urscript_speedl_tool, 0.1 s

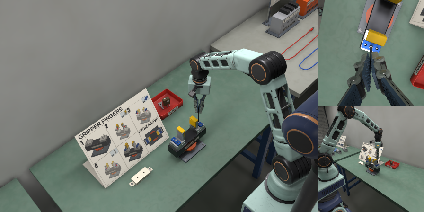R 115 1194 1083, 0 100 -2, -98 1 21, 4. Base. Camera 1426, -4 73 68, 100 6 0

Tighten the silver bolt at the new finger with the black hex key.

speedl(in_tool([0.000, 0.000, 0.000, -0.04, 0.01, 2.09]), a=5)
rq_move(255)
set_base([0.000, 0.000, 0.00])
